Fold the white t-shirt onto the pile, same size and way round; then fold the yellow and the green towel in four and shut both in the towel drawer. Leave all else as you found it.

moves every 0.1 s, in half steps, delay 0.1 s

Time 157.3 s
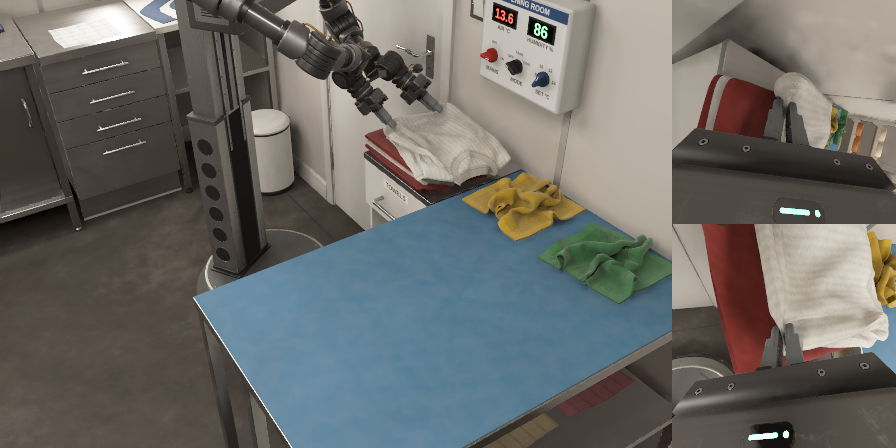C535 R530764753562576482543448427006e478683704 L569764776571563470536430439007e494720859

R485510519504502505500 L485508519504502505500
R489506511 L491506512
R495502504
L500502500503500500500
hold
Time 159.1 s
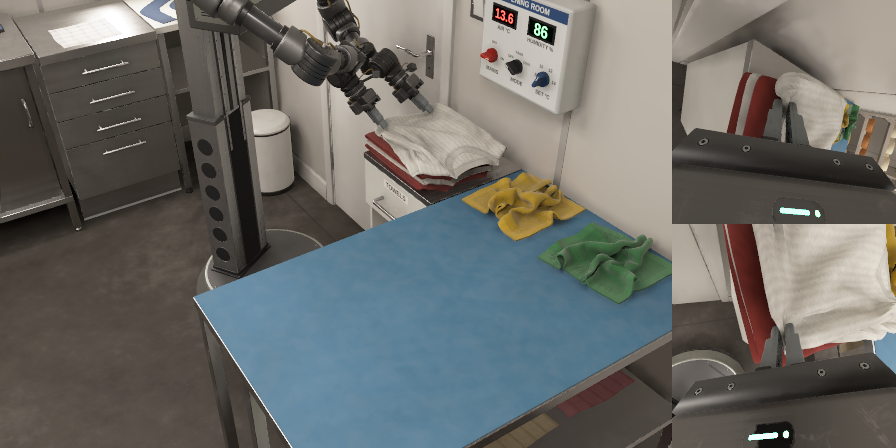C535 R524766757559579482544450425007e474689707 L563766780567567469538433436007e491720865

R485504507498502501500 L485504504500502503500
R485506507498500501500 L488502504
R487506505498500501500e497506510 L488502504
R485506504 L488504504
R485508504498502501500 L488506504
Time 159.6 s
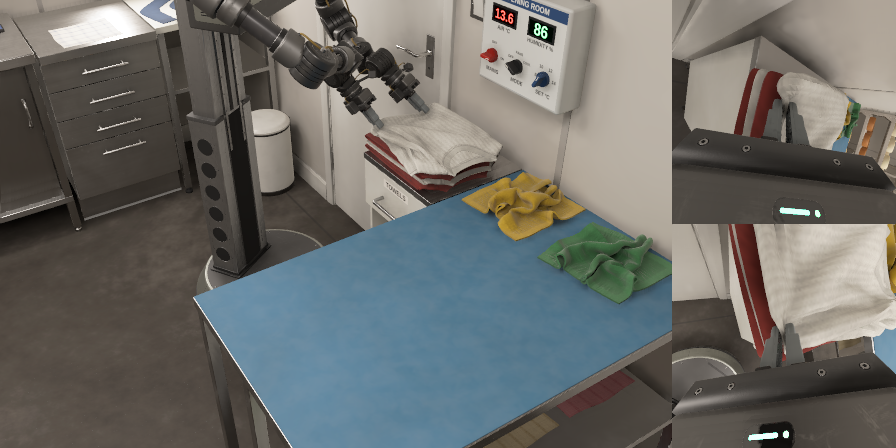C535 R521767759559578479543448427007e473692710 L559767781566568468538433436008e490720867

R487508503 L488506501
R490506503
L494504499
hold
hold
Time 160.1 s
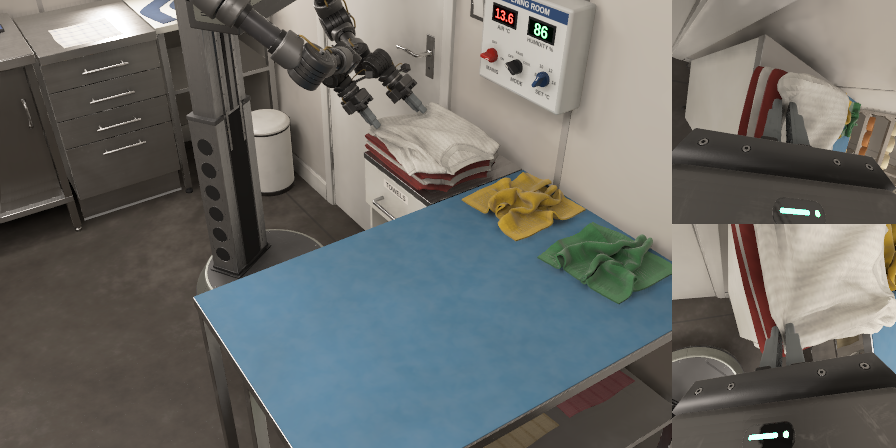C535 R519767759559577478543447427007e472693711 L558767782567567468537433436008e489720868

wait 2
R493502501 L496500501500502503500
R491500502 L492498503
R490500503500500503500 L492498503
R490500503 L492496503500500500500
R491498502 L494496502
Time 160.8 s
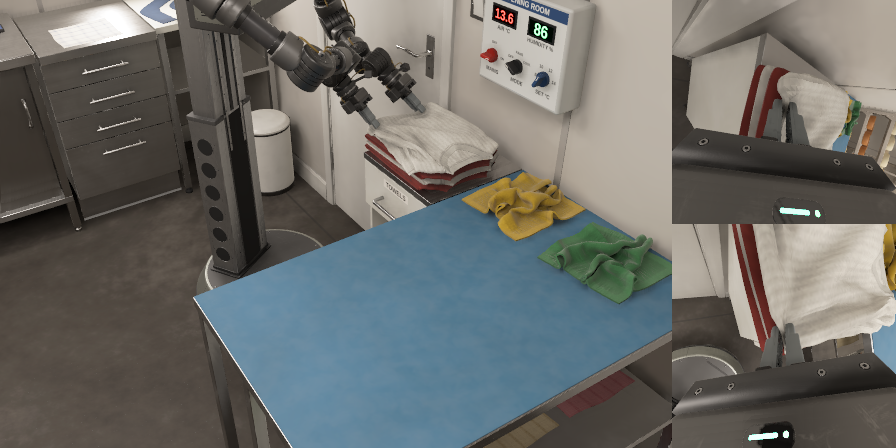C535 R518767760559578477543446427007e470695711 L557767782566568467538433436008e488720869

R494496502498502501506 L496496501498502501505
R494496502498502501503 L497496502
R497498502501502502510 L498494504500500500509
R500496500 L498494501
R500494500500500500514 L499496498500500500517
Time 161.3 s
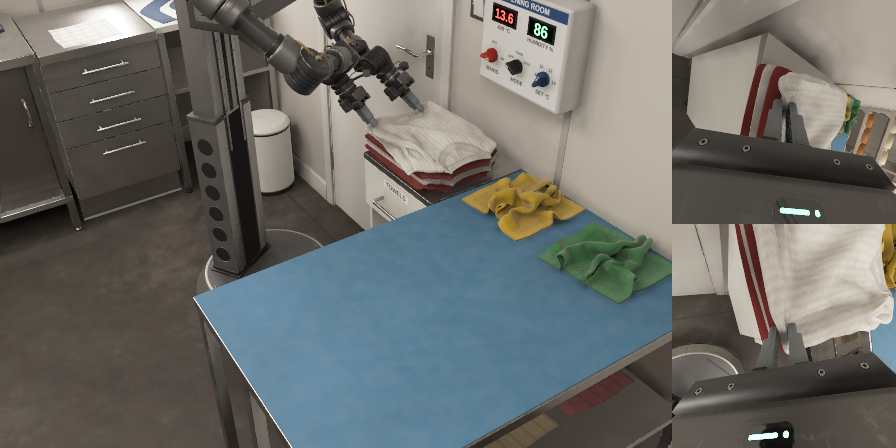C535 R517766760558578477543447427012e469697712 L556766783565568466537432437007e488719870

R497494500 L500496500
R498494501500500500508 L498494501500500500509
R498494501e489510496 L498492501
R498494501500500500504e485514494 L498492501500500500503
R495490504499500498500e480520498 L495490504499500498500
